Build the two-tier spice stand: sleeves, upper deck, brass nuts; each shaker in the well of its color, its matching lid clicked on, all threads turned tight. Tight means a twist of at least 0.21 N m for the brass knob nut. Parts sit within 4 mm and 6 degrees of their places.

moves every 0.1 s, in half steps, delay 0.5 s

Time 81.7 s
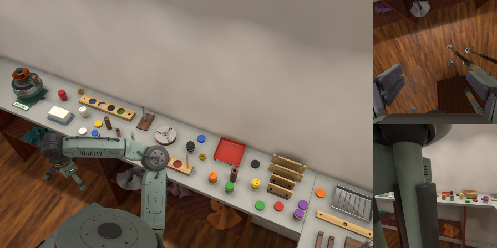C553 R383793405500600500578500437120e468763411

hold
B504503500
B513510500
B526519500
B537527500
B544532500
B547534500
B545532500
B539528500
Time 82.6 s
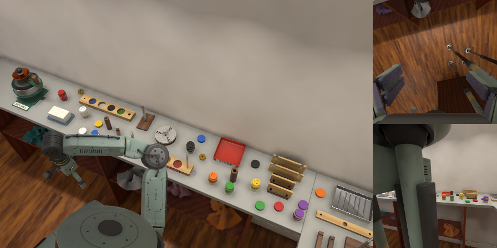C553 R383793408500600500578500437120e468763414

B528520500
B515511500
hold
hold
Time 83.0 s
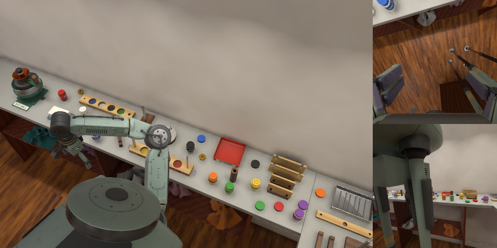C553 R385794435500600500578500437120e469763441

hold
hold
hold
hold
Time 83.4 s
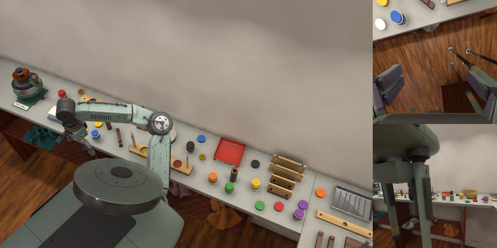C553 R385794445500600499578500437120e470764451

hold
R502508530
R503516564
R505524590
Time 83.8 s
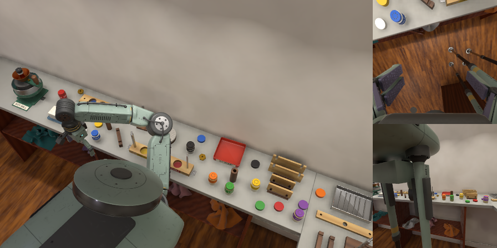C553 R385793444500600500578500437120e470763451

R507526600
R509530606
R511532605503500499460e497522510
R512532603503500499460e496518507
R515532602502500501460e493520510
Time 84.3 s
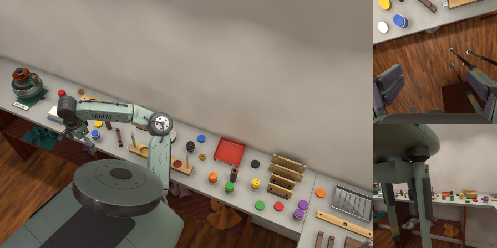C553 R385795451500600500578500437120e470765452

R518534601502500501460e490522511
R518538604502500501460e483524511
R517540603503500499460e478524509
R517540599503500499460e474522507
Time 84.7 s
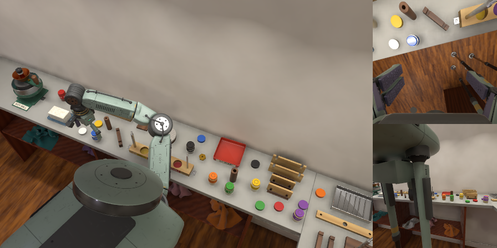C553 R387801473500600499578499437119e470771455

R513540579502500501465e476520508
R508534554
R503520529
hold
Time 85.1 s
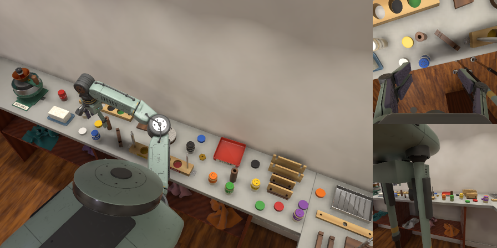C553 R391808494500600499578499437090e467776457

R499500502503500499500
hold
R498504499
R497526496
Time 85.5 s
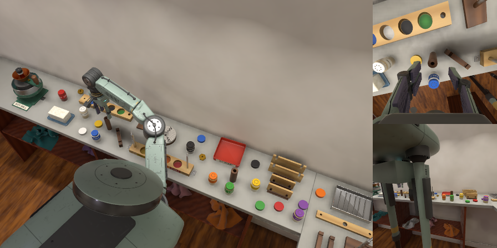C553 R394816511500600499577499437053e462781458

R496550495
R497572496
R498582499e518538509
R500562500e512526506
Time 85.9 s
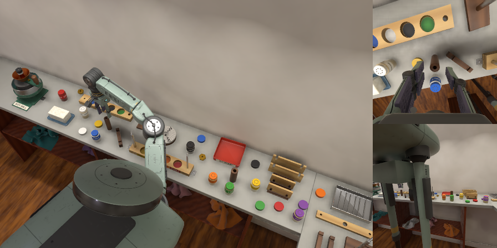C553 R394817512500600500578500437046e462781458

R500540500500500500482e511514501
R500518500e504510502
R500508500e502506501
hold
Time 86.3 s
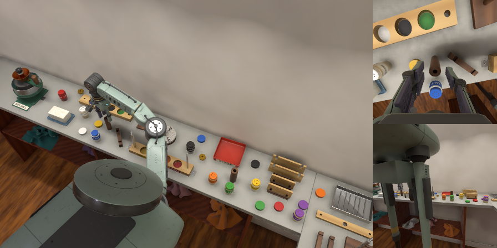C553 R393827511500600500578500437046e464786460

hold
R498500499500500500492
hold
hold
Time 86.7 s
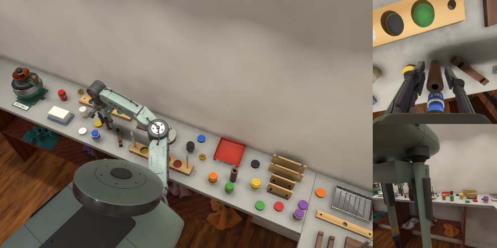C553 R393837511500600500578500437039e466790461

hold
R500500500500500500495
hold
hold
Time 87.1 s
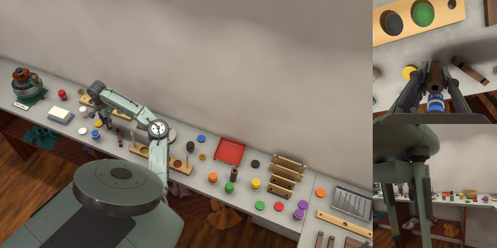C553 R393837511500600500578500437025e466791461

R503470499
R506438497
R523414487
R541414476e536456487
R564426468e562460485
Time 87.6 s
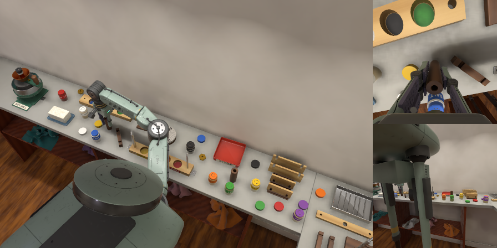C553 R393837511500600500578500437024e466791461

R577442461e580470480
R588456455e592480478
R593466451e595486473
R595474448e595492468
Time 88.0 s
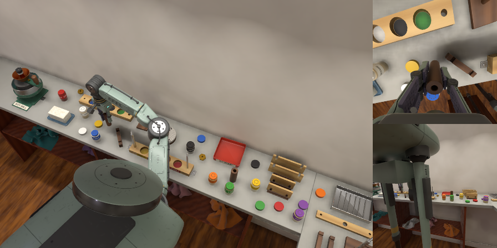C553 R396824509500600501578500437024e467786460

R594476449e592490462
R592478448e590470447
R594478445498502499500e590468439
R592476444e583480439
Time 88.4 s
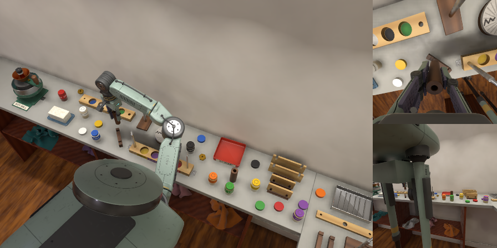C553 R413812501500600501578501437024e483779456

R591476446
R591478446
R590478443e570500435
R591476441e569478414
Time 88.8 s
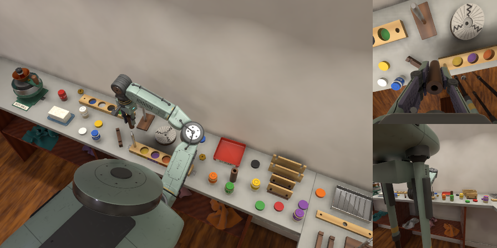C553 R432807490500600501578500437024e503775447

R588476442497502501500e562478410
R589476440e558496418
R591476441e553496410
R588478442498500499500e544486401
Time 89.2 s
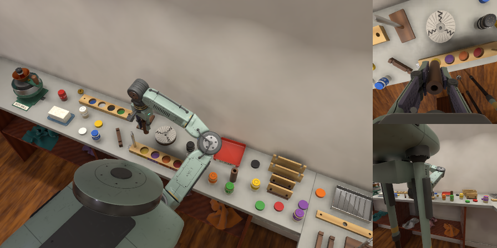C553 R451802478500600501577501436024e521774434

R588478439e540492401
R589480440e533490393
R586484443e527496399
R573492450e518498413
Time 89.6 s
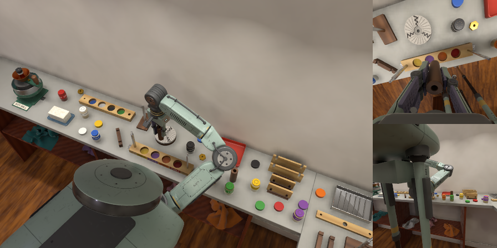C553 R470797466499600501577501436024e535771416

R552500464e509494430
R530502482e501492458
R510500494e499494484
hold
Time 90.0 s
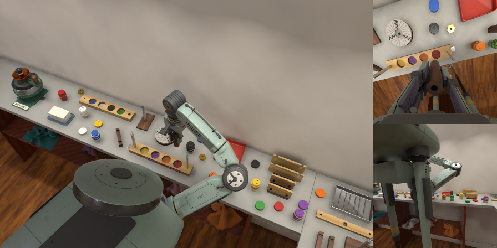C553 R489793453500600501577501436024e543769395

hold
R502520501
R503536504
R501536503499500502500
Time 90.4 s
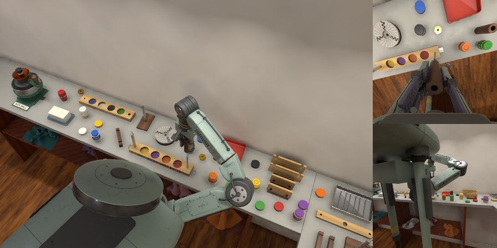C553 R498792447500600500577500436024e546768380

R500524500
R501520498
R500522500
R499528502
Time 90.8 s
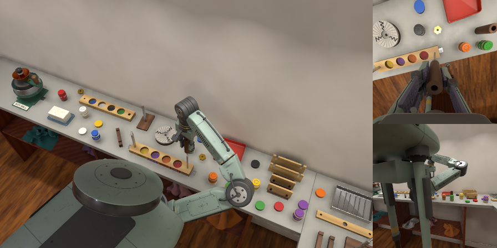C553 R498795447500600500577500436024e546769379

R500538500
R500556500e507516486
R500574500e503502472
R500580500e504506475
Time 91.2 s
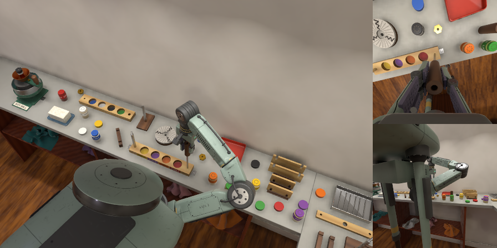C553 R499800447499600500577500436024e548773379

R502578501e508524488
R502570501e510530494
R500560500
R500544500
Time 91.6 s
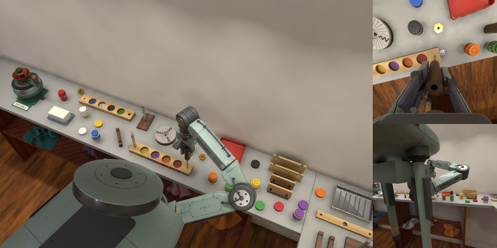C553 R498810447499600500577500436024e549776378

R500528500
hold
R499502502
hold
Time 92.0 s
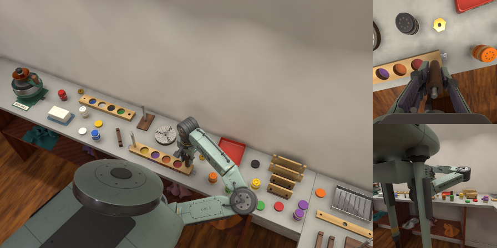C553 R499826447499600499577500436025e550780375

hold
R502500501500500500516
hold
hold
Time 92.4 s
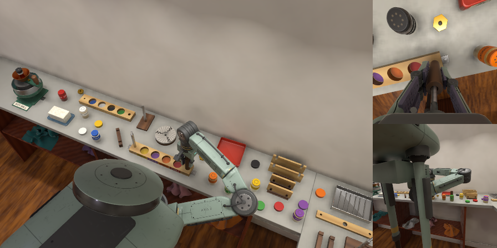C553 R498831447499600500577500436024e551783375

hold
hold
hold
R501498503
R511486517
